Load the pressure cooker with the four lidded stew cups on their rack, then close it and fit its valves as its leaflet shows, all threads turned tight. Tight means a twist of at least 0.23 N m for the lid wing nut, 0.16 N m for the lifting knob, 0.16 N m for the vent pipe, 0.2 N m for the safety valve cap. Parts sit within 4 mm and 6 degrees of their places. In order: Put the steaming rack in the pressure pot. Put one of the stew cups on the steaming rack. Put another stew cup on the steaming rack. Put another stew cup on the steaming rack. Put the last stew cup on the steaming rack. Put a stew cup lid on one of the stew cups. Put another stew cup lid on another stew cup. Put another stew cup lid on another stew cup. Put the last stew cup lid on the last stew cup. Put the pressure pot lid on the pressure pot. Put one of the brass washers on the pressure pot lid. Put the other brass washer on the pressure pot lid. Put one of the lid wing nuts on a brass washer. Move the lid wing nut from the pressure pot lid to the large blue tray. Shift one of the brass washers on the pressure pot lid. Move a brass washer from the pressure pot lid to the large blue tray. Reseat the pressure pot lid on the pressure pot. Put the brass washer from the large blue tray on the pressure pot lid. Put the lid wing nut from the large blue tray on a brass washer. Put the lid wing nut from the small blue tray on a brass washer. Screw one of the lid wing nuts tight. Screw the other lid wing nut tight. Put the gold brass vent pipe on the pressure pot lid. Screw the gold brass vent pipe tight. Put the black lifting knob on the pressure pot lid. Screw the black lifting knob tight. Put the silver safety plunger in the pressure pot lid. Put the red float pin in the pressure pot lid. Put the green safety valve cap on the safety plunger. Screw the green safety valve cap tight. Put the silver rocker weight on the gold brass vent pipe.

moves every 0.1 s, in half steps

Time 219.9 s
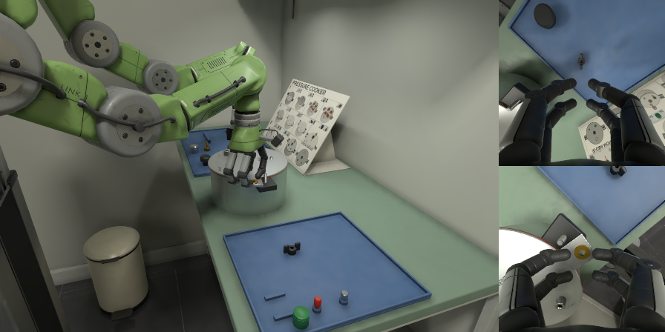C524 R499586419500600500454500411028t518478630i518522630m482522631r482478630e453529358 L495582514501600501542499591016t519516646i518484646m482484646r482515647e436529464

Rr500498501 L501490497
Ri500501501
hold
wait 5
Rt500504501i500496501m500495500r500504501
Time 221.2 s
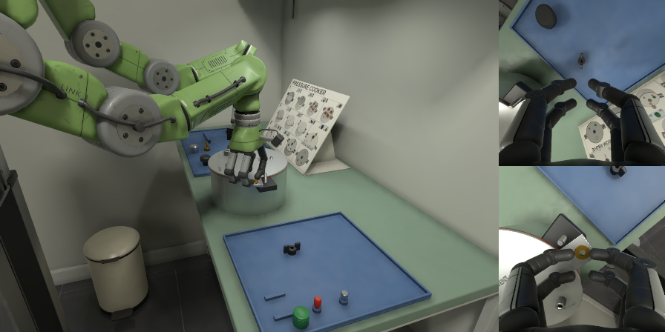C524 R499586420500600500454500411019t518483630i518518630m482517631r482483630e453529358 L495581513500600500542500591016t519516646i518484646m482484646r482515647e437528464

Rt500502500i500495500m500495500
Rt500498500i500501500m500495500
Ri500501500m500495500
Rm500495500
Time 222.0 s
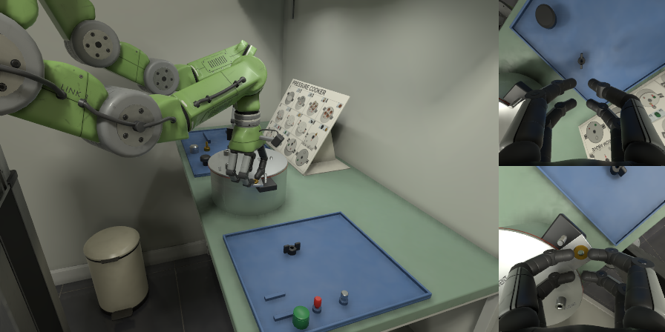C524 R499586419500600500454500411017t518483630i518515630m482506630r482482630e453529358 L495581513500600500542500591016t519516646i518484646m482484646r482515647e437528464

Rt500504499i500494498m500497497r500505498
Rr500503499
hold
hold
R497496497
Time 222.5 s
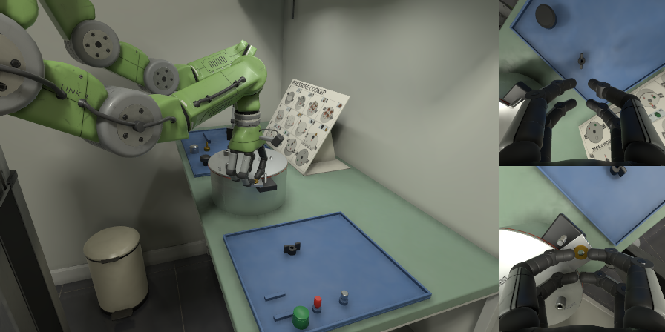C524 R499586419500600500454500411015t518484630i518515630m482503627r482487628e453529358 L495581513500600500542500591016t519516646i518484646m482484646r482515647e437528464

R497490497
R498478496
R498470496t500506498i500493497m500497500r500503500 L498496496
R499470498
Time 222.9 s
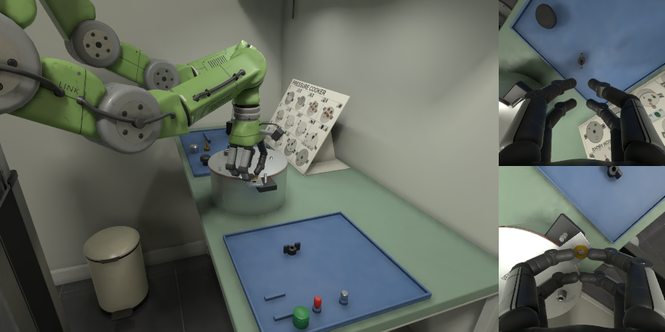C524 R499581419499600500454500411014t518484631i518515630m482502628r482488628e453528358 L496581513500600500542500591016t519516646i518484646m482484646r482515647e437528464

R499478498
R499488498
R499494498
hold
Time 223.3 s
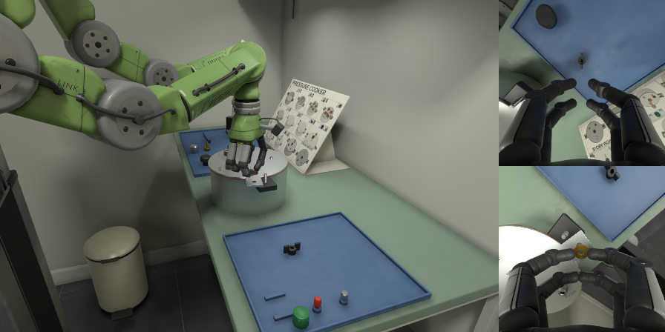C524 R499579419499600500454500411014t518485631i518515631m482502628r482488629e453527358 L495581513500600500542500591016t519516646i518484646m482484646r482515647e437528464

hold
Lm500499500r500501500
Lt500508503i500492503m500491503r500509503
Lt500526506i500473505m500473505r500527505
Lt500545503i500454503m500455503r500546503
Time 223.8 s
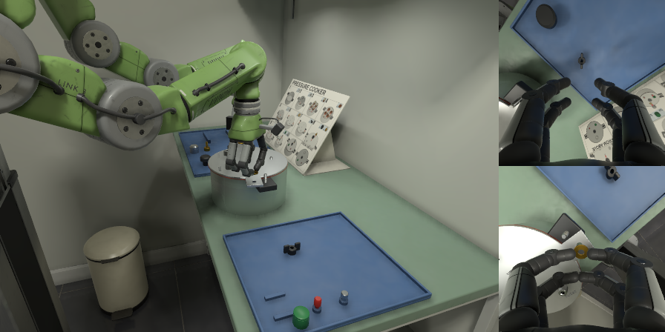C524 R499579419499600500454499411014t518485631i518515631m482502628r482488629e453527358 L495581513500600500542500591035t519526650i518475650m482475650r482525650e437528464

Lt500544498i500452497m500452497r500548497
Lt500531495i500466495m500466495r500534495
Lt500516495r500517495
Lt500506498i500494498m500494498
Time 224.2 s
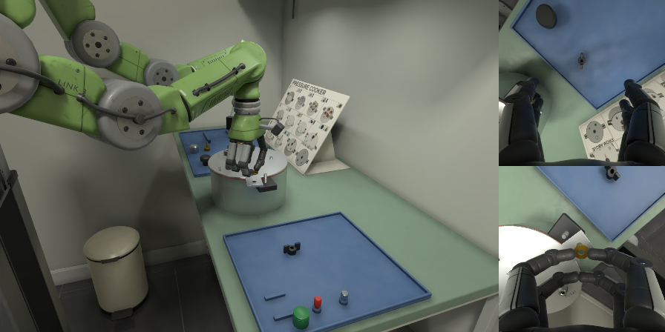C524 R499579419499600500454499411014t518485631i518515631m482502628r482488629e453527358 L495581513500600500542500591126t519573647i518427647m482427647r482573647e437528464

Lt500502499
hold
R500498496 L498496496500498500500t500494500i500503500m500503500r500497500
R512494486502504499500 L501488487500494500500t500487500i500508500m500508500r500491500
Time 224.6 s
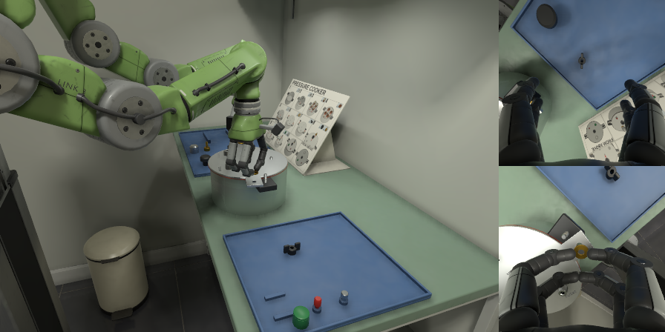C524 R499579419499600500454500411014t518485631i518515631m482502628r482488629e453527358 L495580513500600500541500591126t519570647i518428647m482428647r482572647e437528464

R528488473502510499500 L503478471500484500500t500487500i500511500m500511500r500488500
R545484457500516500500 L503476442500464500500t500491500i500511500m500510500r500489500
R559480444499520498500 L506478417500446500500t500494500i500510500m500510500r500489500
R567482439499522498500 L507486404498436501500i500510500m500510500r500489500
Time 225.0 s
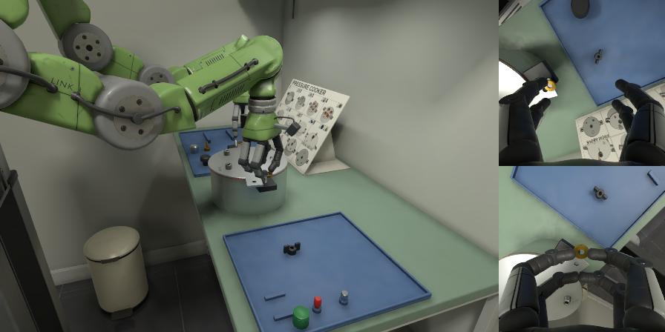C524 R509576410500600500444500417014t518485631i518515631m482502628r482488629e454526356 L496576501501600500514500599099t519557647i518442647m482442647r482557647e435530458

R571486437499524498500 L508492407498438501500t500496500i500510500m500510500r500489500
R571490437500524500500 L507506434498456501500t500495500i500510500m500510500r500489500
R572492439500524500500 L502516464499478503500t500493500i500510498m500510498r500489495
R570496440499522498500 L500514485t500492500i500511494m500510495r500489491
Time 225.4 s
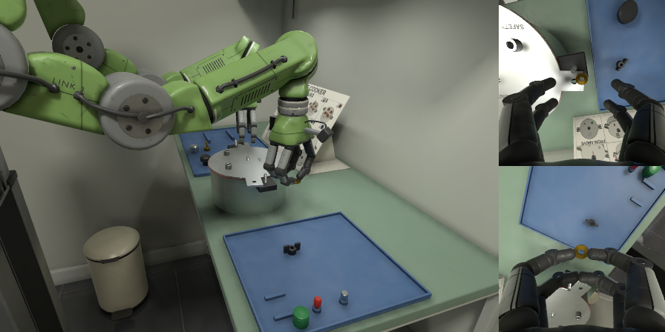C524 R524574397499600501430500428014t518485631i518515631m482502628r482488629e460524355 L497578489499600500487500599079t519550647i518455646m482455646r482542644e433534452

R565498444497522499500 L499506494t500492500i500512489m500512489r500488486
R550498455497518499500 Lt500492496i500512486m500513486r500488488
R534498468499512498500 Lt500492493i500511490m500511489r500489493
R516500480 Lt500492489i500510494m500510494r500491497
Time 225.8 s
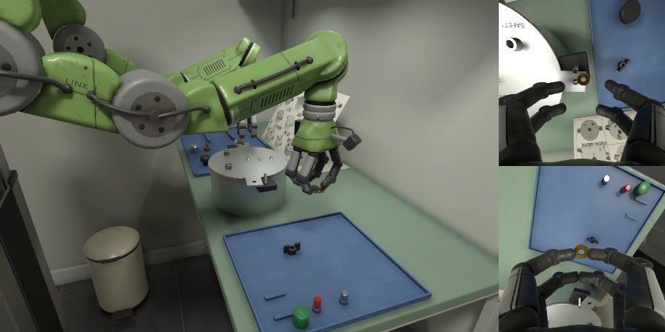C524 R534574389500600500423500436014t518485631i518515631m482502628r482488629e465524354 L497578489499600500487500599053t518539642i518470632m482470632r482528631e433534451

R503500492499502498500 Lt500489487i500508498m500508498
Lt500490491
Lt500492496r500498500
Lt500494499
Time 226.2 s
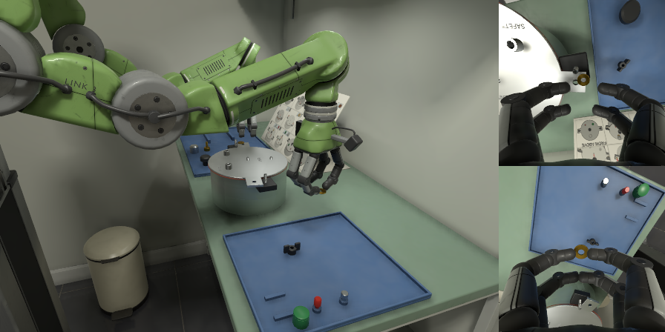C524 R534574388500600500423500437014t518485631i518515631m482502628r482488629e465524354 L497578489499600500487500599036t518529631i518477631m482476631r482524631e433534451

Lt500503502i500504499m500504499r500496499
Lt500496500i500501500m500501500r500499500
Lt500496499r500501500
Li500498500m500498500
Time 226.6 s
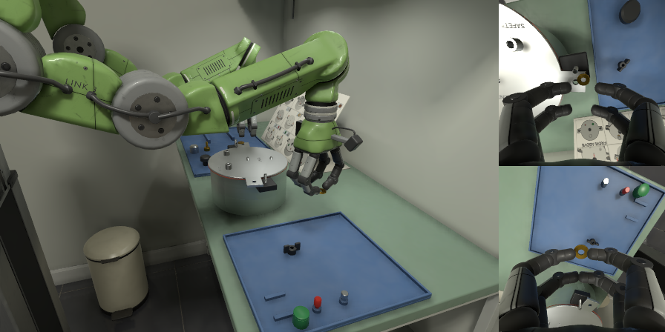C524 R534574388500600500423500436014t518485631i518515631m482502628r482488629e465524354 L497578489499600500487500599029t519524631i518478631m482478631r482522630e433534451

Lm500499500r500501500
Li500499500
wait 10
Rt500506496i500493498
hold
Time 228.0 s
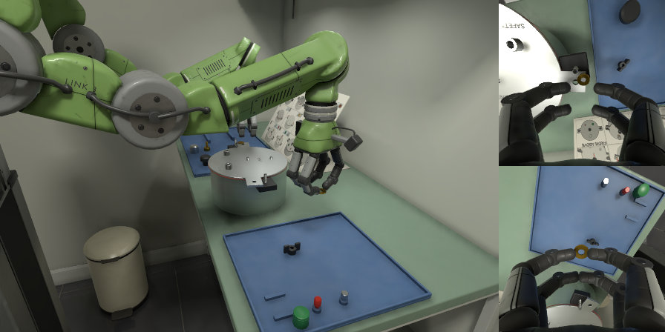C524 R534574388500600500423500436014t518485631i518515631m482502628r482488629e465524354 L497578489499600500487500599029t518523631i518477630m482477631r482523631e433534451

hold
hold
hold
hold
R498498501t500504498i500491495
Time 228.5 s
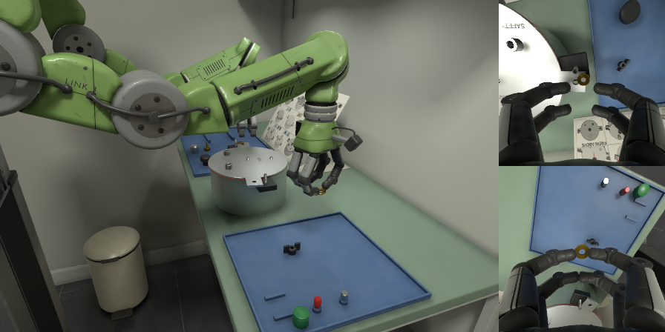C524 R534574388500600500423500436014t518486630i518516632m482502628r482488629e465524354 L497578489499600500487500599029t518523631i518477630m482477631r482523631e433534451

hold
hold
R497498499
hold
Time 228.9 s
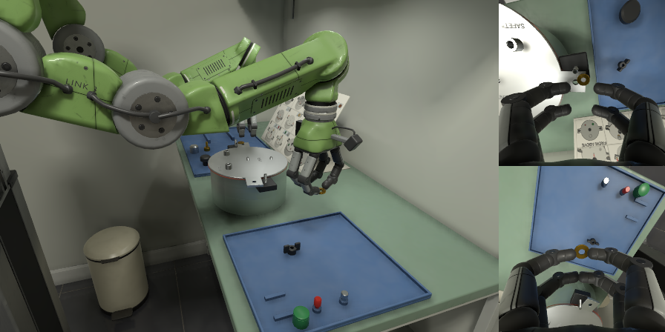C524 R534574389500600500423500436014t518485630i518515632m482502628r482488629e465524354 L497578489499600500487500599029t518523631i518477630m482477631r482523631e433534451

L497500499
L498506501
L500514500501500497500
L500522500
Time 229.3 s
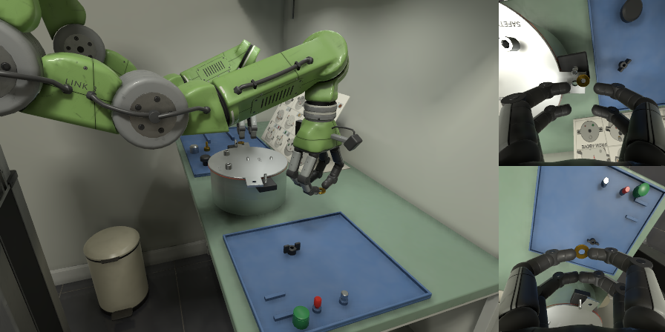C524 R534574389500600500423500436014t518485630i518515632m482502628r482488629e465524354 L498580489500600500487500599029t518523631i518477630m482477631r482523631e432535451

L497528499
L497526499
L497520499
L499510498
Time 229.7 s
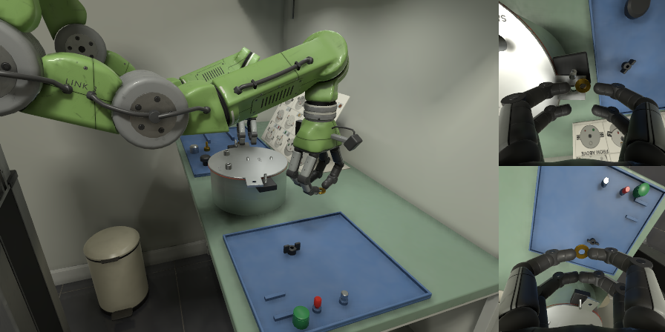C524 R534574389500600500423500436014t518485630i518515632m482502628r482488629e465524354 L498585489500600500487500599029t518523631i518477630m482477631r482523631e432537451

L497506499
hold
L497502499
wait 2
Lt500497500i500501501m500503500r500497500
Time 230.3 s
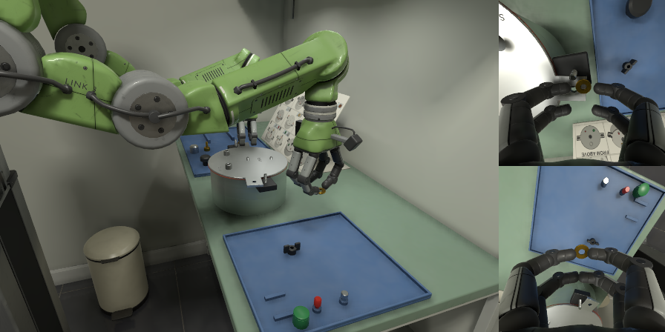C524 R534574389500600500423500436014t518485630i518515632m482502628r482488629e465524354 L498586489500600500487500599029t518523631i518478629m482477631r482523631e431537451

Lt500495500i500504501m500505500r500495500
Lm500505500r500495500
Lt500497500i500499501m500505500r500495500
Lt500498500m500505500r500495500
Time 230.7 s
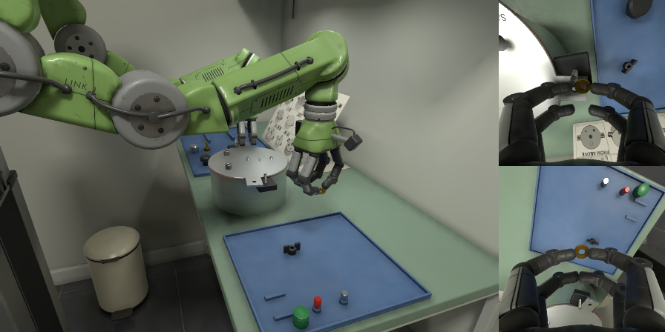C524 R534574389500600500423500436014t518485630i518515632m482502628r482488629e465524354 L498586489500600500487500599023t519518631i518479630m482482631r482518631e432537451

Rt500503499i500491494 Lt500498500m500505500r500495500
Lt500497500m500505500r500495500
Lt500497500m500505500r500495500
Lt500496500m500505500r500495500
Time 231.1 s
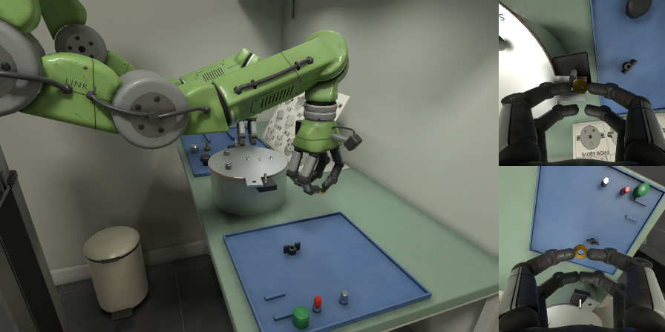C524 R534574389500600500423500436014t518484632i518514630m482502628r482488629e465524354 L498586489500600500487500599021t519515631i518478630m482488631r482512631e432537451

Rt500505497 Lm500505500r500495500
Lt500497500m500505500r500495500
Lt500497500m500505500r500495500
Lt500496500
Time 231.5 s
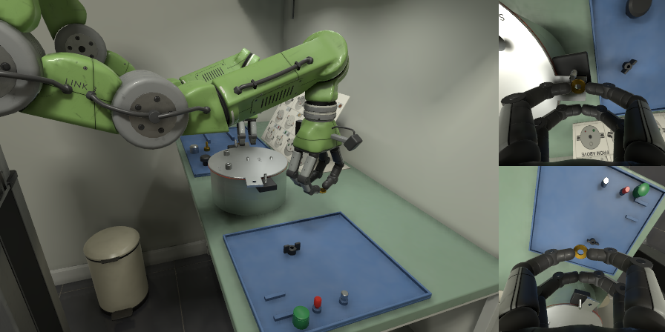C524 R534574389500600500423500436014t518484632i518514630m482502628r482488629e465524354 L498586489500600500487500599017t519511631i518478630m482494632r482507632e431537451

Lt500501499i500500501m500501499r500499499
Lt500499498i500504500m500504497r500496497
Rt500506496i500493497 Lt500498497i500507498m500507495r500493495
Lt500497498i500506498
Li500504499m500506497r500494497
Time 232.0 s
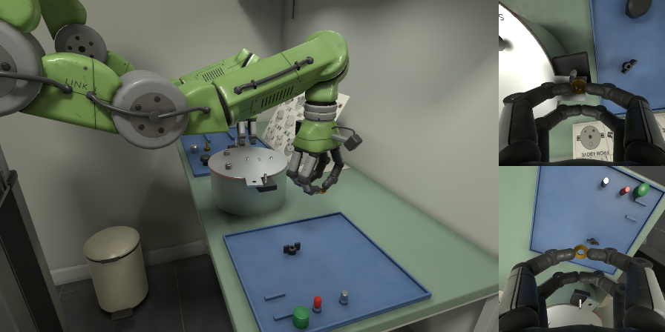C524 R534574389500600500423500436014t518484631i518514630m482502628r482488629e465524354 L498586489500600500487500599015t519511630i518480629m482494630r482506630e431537451

Li500503500
hold
hold
L497496499
L497488499
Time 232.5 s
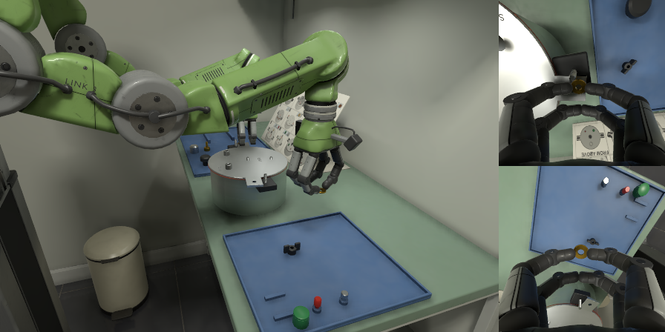C524 R534574389500600500423500436014t518484631i518515631m482502628r482488629e465524354 L498586489500600500487500599015t519511630i518480629m482494630r482506630e431537451

L497478499
L497470499t500497499i500505498m500507497r500493497
L499470498m500507496
L499476498r500493496
